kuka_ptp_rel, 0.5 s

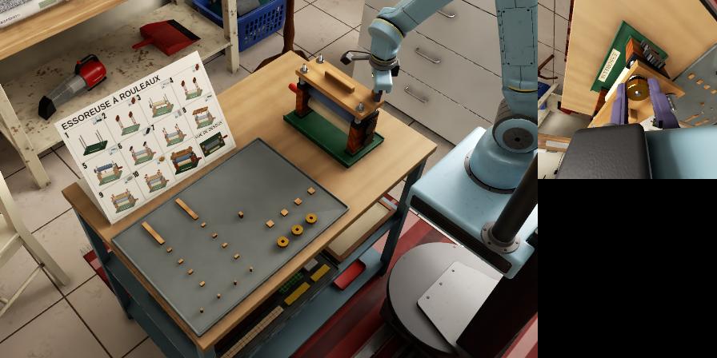R joints -21 16 -6 130 -8 40 141, 406 102 207, 0 0 -100, -68 73 0, 26. Torso joints 553. Base. Camera -169 1056 1168, 45 -43 -78, -69 -72 0

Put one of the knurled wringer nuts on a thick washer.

PTP_REL {A1 0.25, A2 0.08, A3 0.14, A4 -0.13, A5 -0.13, A6 0.00, A7 -0.79}
GRIP(36.0)
